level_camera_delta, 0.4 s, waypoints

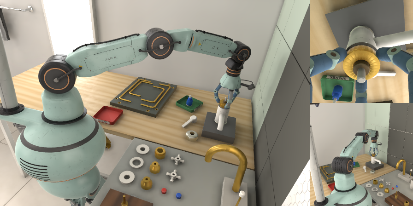R 360 541 875, 0 100 1, -91 0 -42, 48, tips 0 -31 147, 27 16 147, -28 16 147. Base. Camera 696, 2 54 84, 100 -4 0

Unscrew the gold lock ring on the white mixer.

R500500500500422500483t500517494i478486490m523488490 B500500500
